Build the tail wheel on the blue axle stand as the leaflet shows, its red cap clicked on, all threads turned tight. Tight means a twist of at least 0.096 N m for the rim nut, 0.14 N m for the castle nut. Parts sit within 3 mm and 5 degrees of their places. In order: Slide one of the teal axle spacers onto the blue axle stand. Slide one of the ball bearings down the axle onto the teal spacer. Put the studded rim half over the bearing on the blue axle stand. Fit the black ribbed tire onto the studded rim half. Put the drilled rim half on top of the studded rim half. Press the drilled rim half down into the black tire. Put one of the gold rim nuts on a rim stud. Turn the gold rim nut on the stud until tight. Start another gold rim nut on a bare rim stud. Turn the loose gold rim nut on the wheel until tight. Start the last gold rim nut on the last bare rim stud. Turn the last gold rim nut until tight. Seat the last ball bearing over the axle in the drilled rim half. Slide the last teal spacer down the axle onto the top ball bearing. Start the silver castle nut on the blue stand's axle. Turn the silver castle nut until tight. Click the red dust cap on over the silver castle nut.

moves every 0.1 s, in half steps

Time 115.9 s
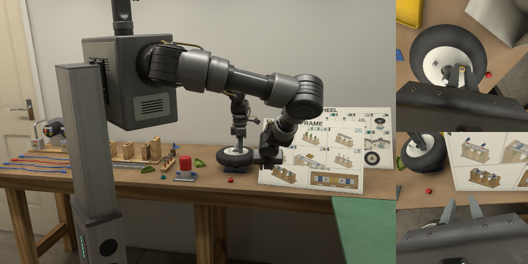C515 R565632577509571570599500488030e573542482 L546634638500600500495500400013e492533637

L499498502500504500500
hold
hold
L499500502500500500510
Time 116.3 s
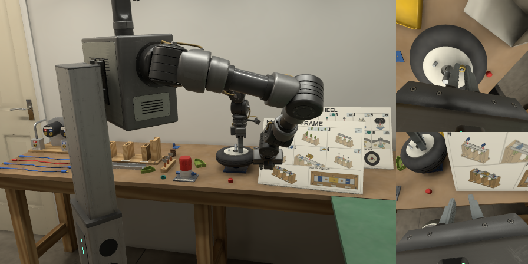C515 R565632578509571570599500488030e573542482 L546634638500600499495499400013e492533637

L499500502500500500507
hold
hold
L501500498502476501500
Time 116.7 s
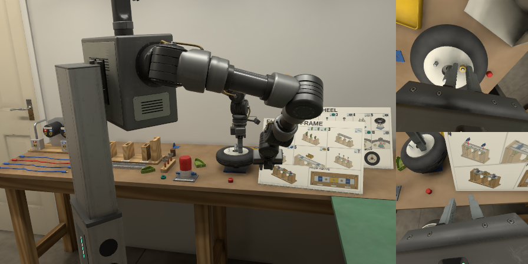C515 R565632578509571570599500488030e573542482 L546634638500600500496500400020e492533637

L501498498502434501500
L500498497500402500500
L497500500500392500500
L499500502500390500500
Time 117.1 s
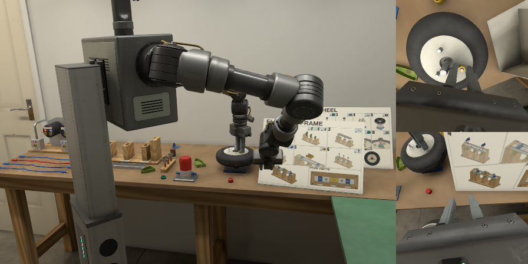C515 R565632578509571570599500488030e573542482 L546634638500600500559500419020e491537637

L499500502500390500500
L500500500502388501500
L498500499502390501500
L500500500500390500500
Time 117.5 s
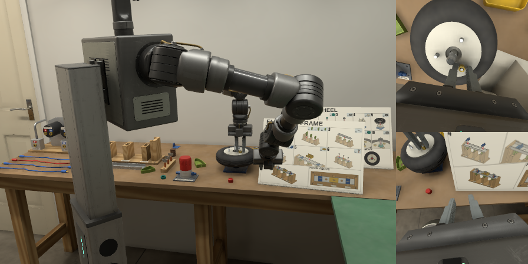C515 R565632577509571570599500488030e573542482 L546634638499600500599501485020e491541636

L499500502500390500500
L499500502500390500500
L500500500500390500500
L500500500502390501500
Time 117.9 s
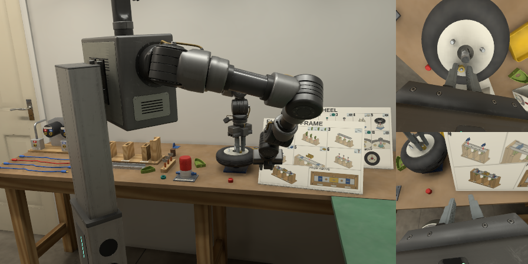C515 R565632578509571570599500488030e573542482 L546634638500600499581500559020e490544636

L498500499502390501500
L498500499500388500500
L500498500501388498500
L500500500500412500480
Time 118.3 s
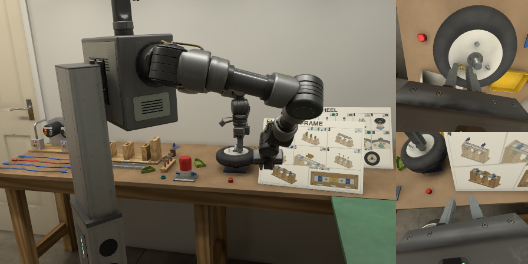C515 R565632578509571570599500488030e573542482 L546634638500600500516500599020e489547636

L500500500500456500500
hold
hold
hold
hold
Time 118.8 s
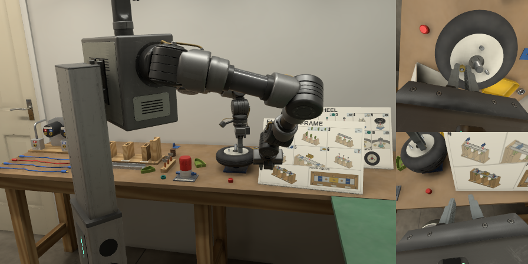C515 R565632578509571570599500488030e573542482 L546634638500600500505500600013e489547635

L500498500500526500500
L500498500500572500500e503484502
L500498500500608500500
L500498500500620500500
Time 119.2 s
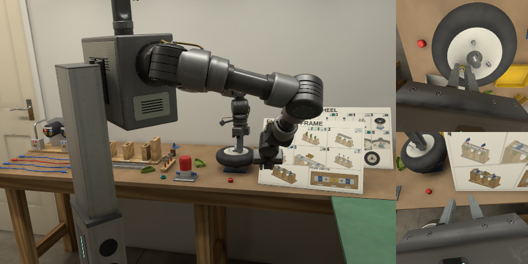C515 R565631578509571570599500488030e572541482 L546634638500600500547500588013e489545636

L500498500500622500500
L500498500500624500500
L500498500500624500500
L500498500500624500500
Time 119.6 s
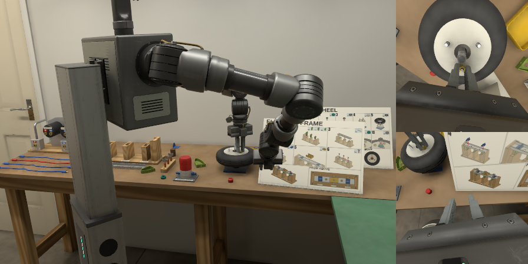C515 R565632578509571570599500488030e572542482 L546634638500600500598500522013e490542636

L500498500500624500500
L500498500500624500500
L500498500500624500500
L500498500500622500500
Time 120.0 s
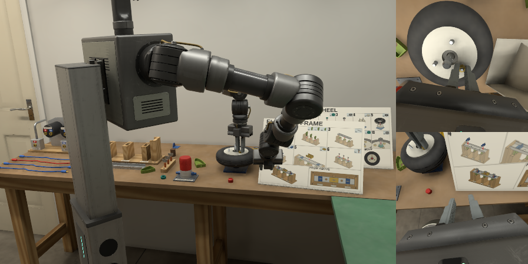C515 R565632578509571570599500488030e572541482 L546634638499600500579500438013e491539636

L500498500500596500500
L502498501501552498500
hold
hold
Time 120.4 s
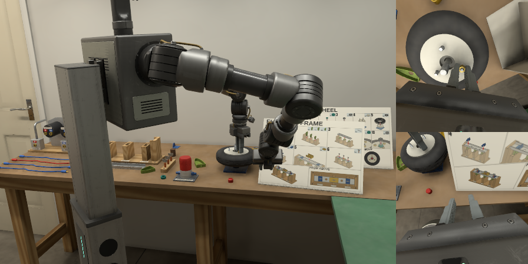C515 R565631577509571570599500488030e572542482 L545634637499600500546500411013e491537636

L508500506501482498500
L509500507501462498500
L511500509501452498500
L509500507501452498500
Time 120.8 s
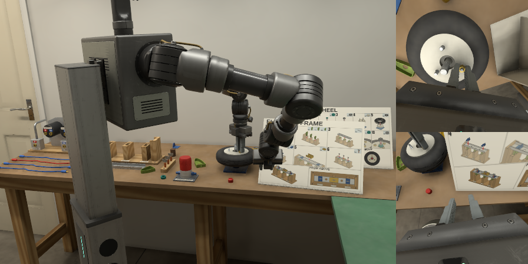C515 R565632577509571570599500488030e572541482 L546634638499600500562500422013e492538635

L508500506501452498500
L506500505500454500500
L503498502500470500500
L500498500500488500510
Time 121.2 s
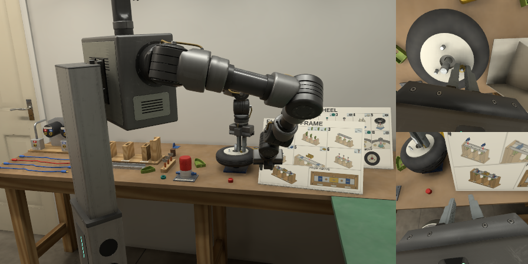C515 R565632578509571570599500488030e573541482 L548634640500600500582500443013e493540633

L498498499500498500507
hold
hold
L500500500
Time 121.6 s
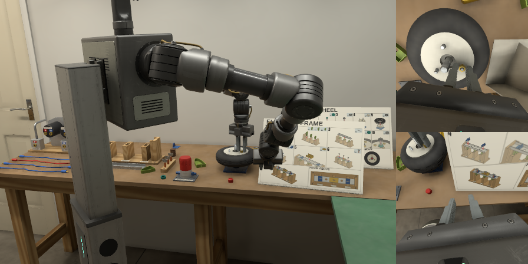C515 R565631578509571570599500488030e572541482 L547634639500600500583500444020e493539633

hold
hold
L500500500
hold
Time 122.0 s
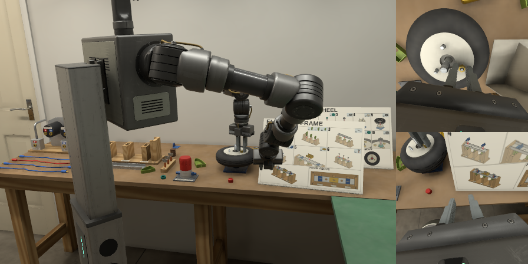C515 R565632578509571570599500488030e572542482 L548634639500600500583500444020e493539633

hold
hold
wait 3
L500484500
L500466500
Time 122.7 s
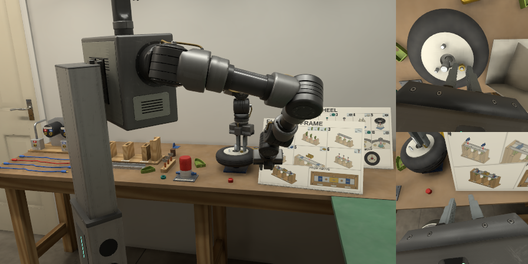C515 R565632578509571570599500488030e572542482 L548632639500600500583500444020e493539633

L500452500
L494450501501502498500
L481452505508514493500
L467456510516526487500
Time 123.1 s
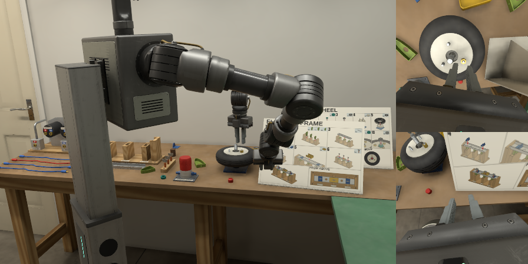C515 R565632577509571570599500488030e572542482 L546622640503600504579500439020e489532642

L453462514522534482500
L441470517524540476500
L428480517524546473500
L418486517523550467500
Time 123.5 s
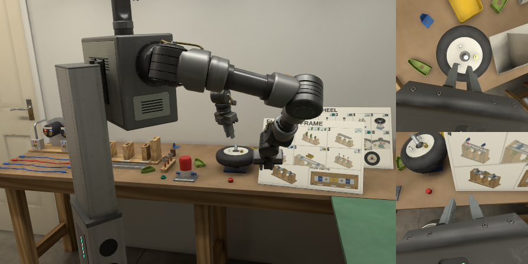C515 R565632578509571570599500488030e572542482 L533616644524596517558500419020e473528662

L412488517521552463500
L408492519518552461500
L411494516514552460500
L418498514510548462500
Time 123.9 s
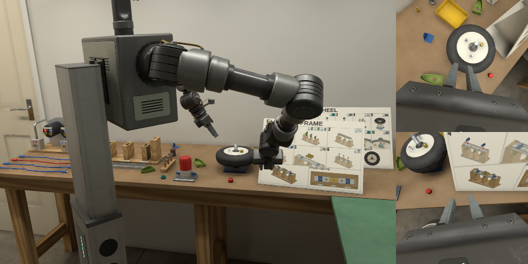C515 R565632578509571570599500488030e572542482 L515615648555582514525500403020e441531680

L426498516507544462500
L439496516504540465500
L453494514502536468500
L474496507500524477500
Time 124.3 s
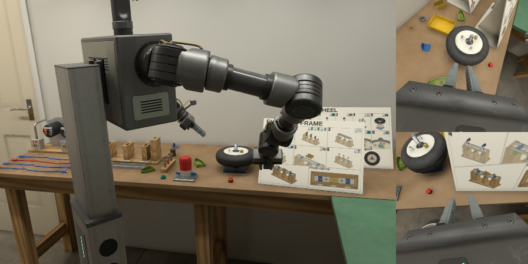C515 R565631578509571570599500488030e572541482 L503614651573568499499500400020e406538684

L489500504
L501500498500504497500
L503502500
hold
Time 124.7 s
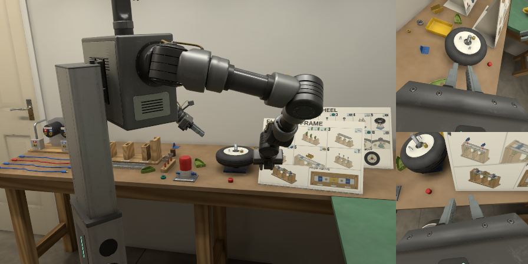C515 R565632578509571570599500488030e572541482 L503614651575566497496500400020e402538684

B500500499
L498500499 B500500493
B500500484
B500500473
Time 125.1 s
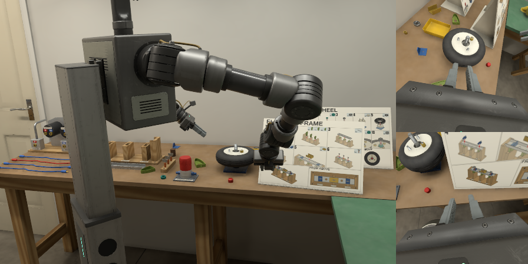C515 R566631574511571570599500485030e572542479 L506614649575566495493500400020e405538684

R502500497 B500500464
L502498497 B500500455
R501500496 L502498497 B500500448
B500500441
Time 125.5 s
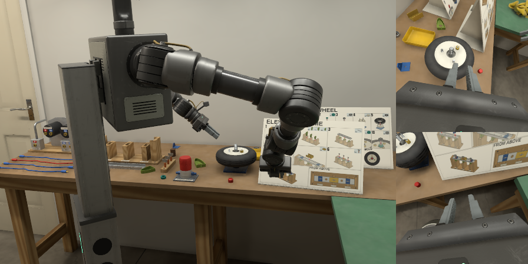C515 R572632554520571567596500471030e564541461 L522614637573566484480500402020e425538686

L501500498 B500500434
B500500429
B500500424
R500500497 B500500420
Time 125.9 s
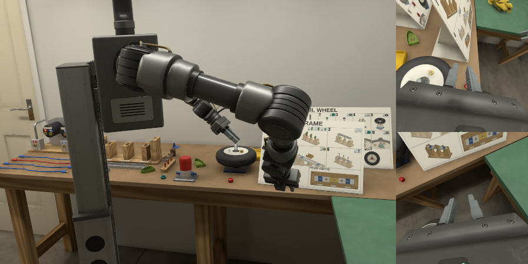C515 R574632523534571562587500451030e548541435 L544614615568566469459500409020e458538684

B500500418
B500500418
B500500417
B500500417
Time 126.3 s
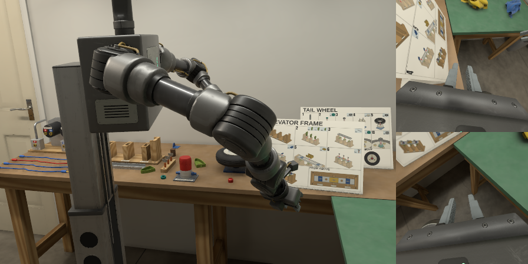C515 R568632489548571551573500432030e522541410 L561614585559566453438500421020e495538673

B500500420
B500500424
B500500428
B500500433
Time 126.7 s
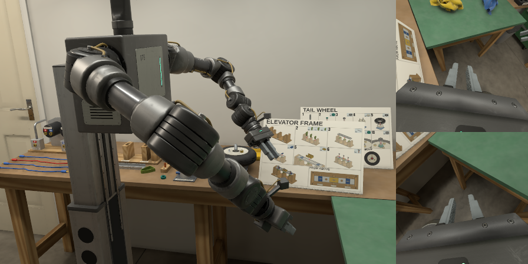C515 R556632459558571540556500417030e492541392 L571614555547566442422500437020e526538655

B500500441
B500500448
R500500503 B500500455
B500500464
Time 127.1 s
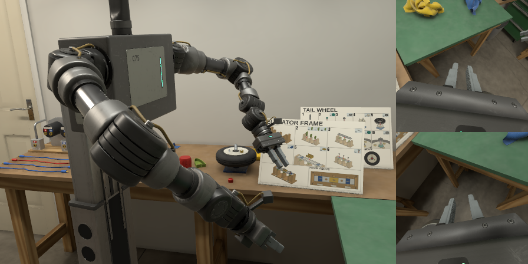C515 R545632441564571530543500410030e470542384 L573614534538566435414500449020e545538638

B500500474
R502498501 L500500503 B500500483
R502498504 L501500506 B500500492
B494500499
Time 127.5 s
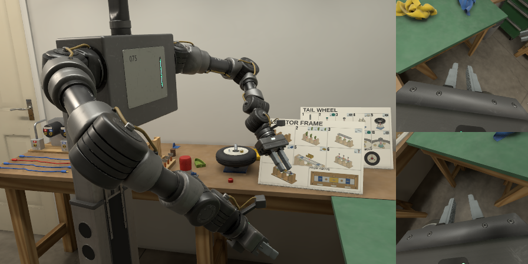C515 R541632437565571528539500408030e462542382 L573614528535566434412500453020e551538631

B483500501
L496498502 B469500501
B458500501
B447500501
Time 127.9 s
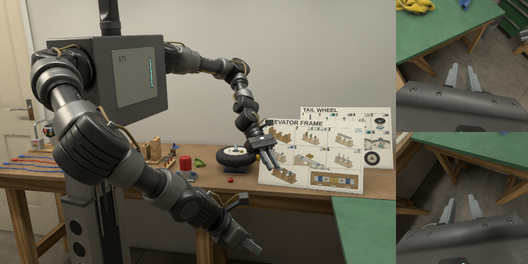C515 R529632443565571528539500408030e452542388 L561614534535566434412499453020e541538637

B441500500
B437500500
B436500500
B438500501
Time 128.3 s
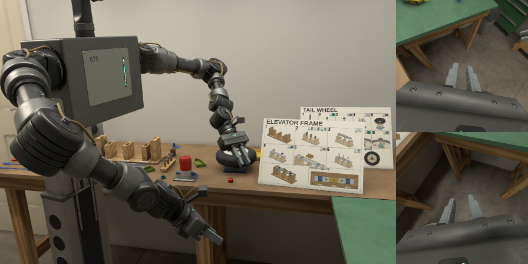C515 R505632456565571528539500408030e429542399 L537614547535566434412500453020e517538649

B443500501
B451500501
B462500500
B475500500
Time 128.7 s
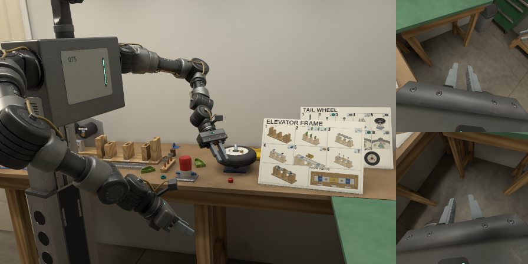C515 R487631465565571528540500408030e410542409 L519613556536566434412500452020e498538658

R508506496 B488500500
B498500504
B501500514
B500500526
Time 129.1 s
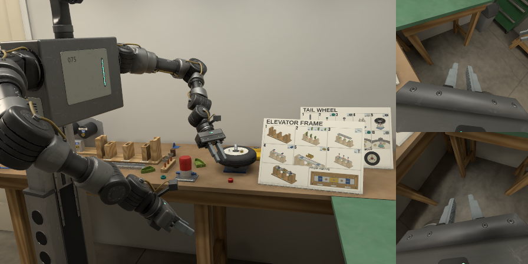C515 R489632467564571530542500409030e410542411 L519614559537566435413500450020e494538661

R499498504 B500500539
L497498508 B500500549
L498498506 B500500558
R503500502 B500500566
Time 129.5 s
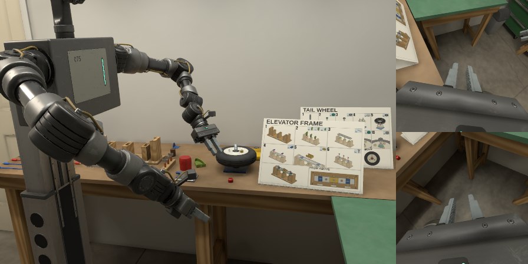C515 R501632486559571539555500416030e429542417 L516614582546566441422500438020e478538677

L500500500500498500500 B500500572
B500500577
L498500503 B500500579
B500500581
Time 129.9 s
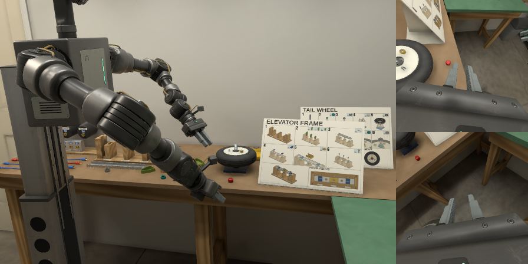C515 R514631517548571551573500431030e459542432 L506614613559566454439500421020e449538696

R499500502500498500500 B500500579
B500500576
B500500570
R500500497 B500500564
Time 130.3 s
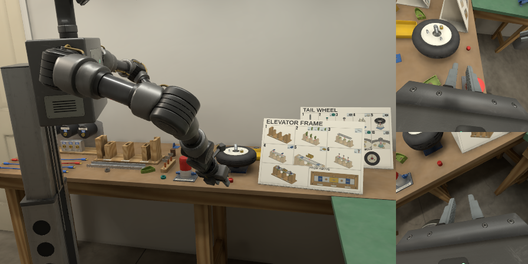C515 R519632548536571561586500449030e485542454 L491614640568566468457500410020e415538709

B500500556
B500500548
R500500497 L501500498 B500500536
L502500497 B500500524
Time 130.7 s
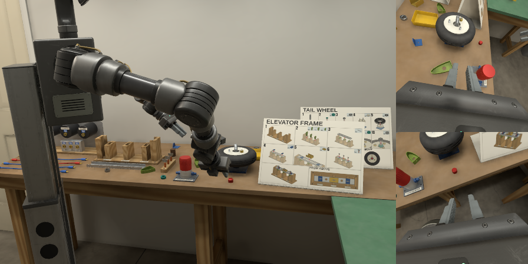C515 R519632566527571565592500461030e498542471 L479614654571566477469500405020e393538713

R501500496 B500500512
R501500496 L504498495500502500500
R501500496500502500500
hold
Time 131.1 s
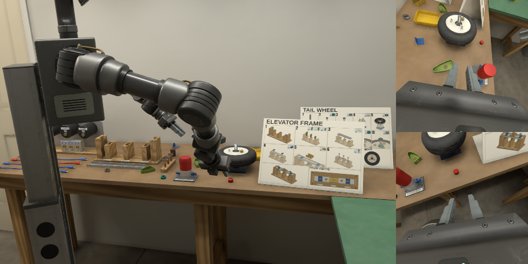C515 R519632567527571565592500462030e500542473 L478614655572566477470500405020e390538713

hold
L496498505500498500500
L489492524500484500500
L477486548500466500500
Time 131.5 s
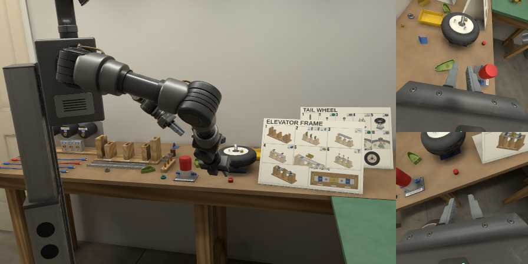C515 R519632567527571565592500461030e500542473 L477613658573566482477500403020e388538714

L459488577500446500500
L445496599500434500500
L432506615500430500500
L426510620501432498512
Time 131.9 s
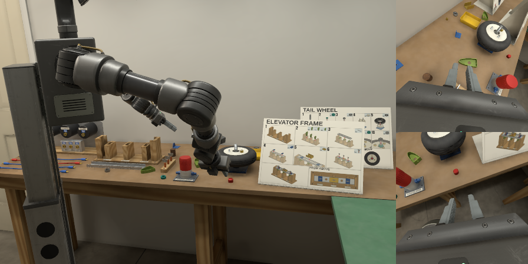C515 R518632567527571565592500461030e500542473 L465613679573566516522499402020e377537715

L421514619501434498500e450494502
L417516618500436500500
L413518617502438501500
L409518612502440501500
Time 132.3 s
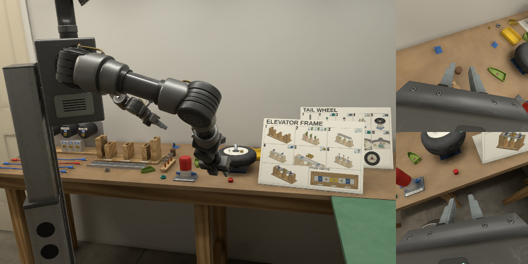C515 R519632567527571565592500461030e500542473 L448616703559566546562500421032e367535715

L404520608502442501500
L403520604500442500500
L401522600500442500500
L399522596500444500500
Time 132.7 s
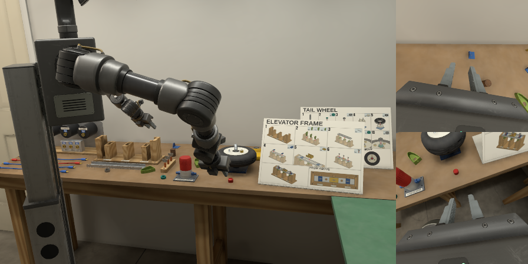C515 R519632567527571565592500461030e500542473 L428620724536566566588499452032e359531715

L397524592502444501500
L396524586502444501500
L395526585500442500500
L389528583499438502500
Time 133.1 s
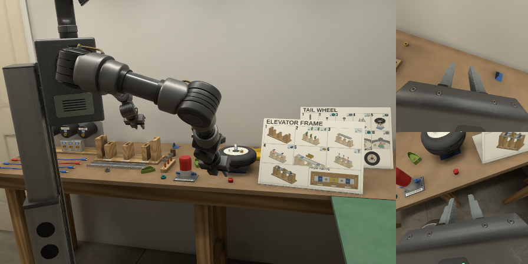C515 R519632567527571565592500461030e500542473 L407625742508566575599499490032e358530715

L383532583499434502500e534522499
L382536578500432503500e533528500
L386538573500428503500e535536497
L390542566499428502500e537538496
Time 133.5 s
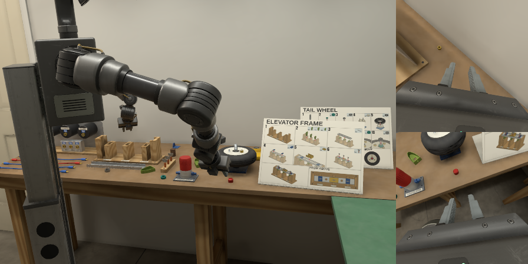C515 R519632567527571565592500461030e500542473 L383632758472565570593499537032e363535715

L400546559499426502500e545548492
L409550551499428502500e554562487
L434550532499444502500e552562483
L458546518498464499500e544554483
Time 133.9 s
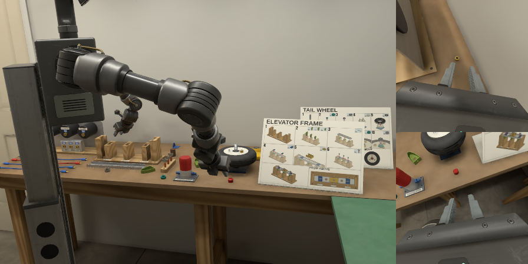C515 R519632567527571565592500461030e500542473 L367642768444565551568500573032e373545713

L481532505498484499500
L494514501
hold
L501500498500500500500
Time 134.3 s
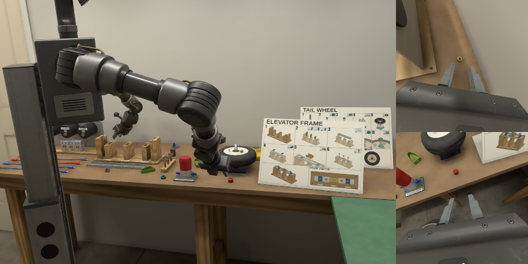C515 R519632567527571565592500461030e500542473 L365645768443566549565500576032e376550711

hold
hold
hold
hold
L480514512500498500500
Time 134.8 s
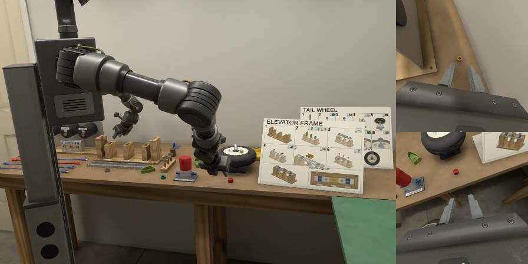C515 R519632567527571565592500461030e500542473 L365645768442566549565500576032e376550711

L460530525500496500500
L451540530
L458540528500498500500
L468536521500498500500
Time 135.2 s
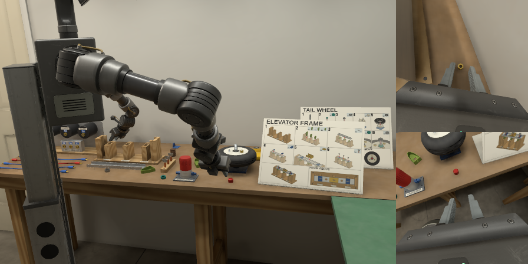C515 R519632567527571565592500461030e500542473 L357652774441566547563500578032e378557708

L480528512
L491514505
L498504503500500500468
hold
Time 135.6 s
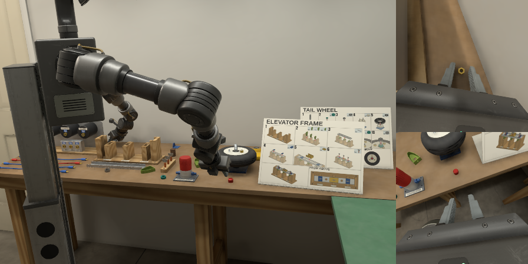C515 R519632567527571565592500461030e500542473 L354656775441566547562500578032e381564704

hold
L500500500
hold
hold
hold
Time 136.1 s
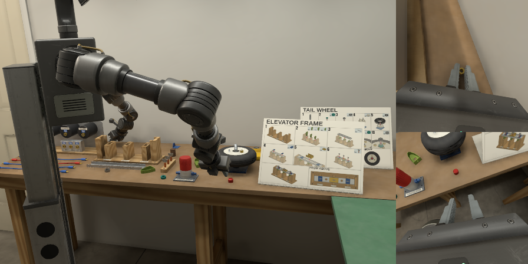C515 R519632567527571565592500461030e500542473 L354656775441566547562500578013e381564704

hold
hold
hold
L498502499
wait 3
R488482493 L514490486
R474470485 L529474470
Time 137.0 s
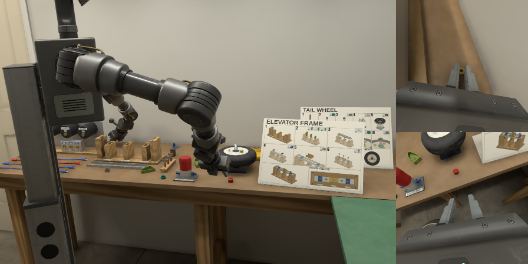C515 R518631567527571565592500462030e500541472 L355655774441565547562500578013e380562705

R458478472 L538452459500506500500
R443500463 L538438451500512500500
R441514461e473530453 L535424449500522500500
R454518468e473534460 L525412449500530500500
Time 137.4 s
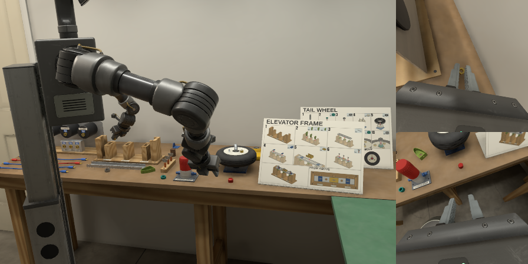C515 R507629560527571565592500461030e496542464 L363644765445565552569500572013e371546712

R471516479 L516402451500538500500
L503394454500546500500
L494392459500552500500
R500500500 L484388462500556500500
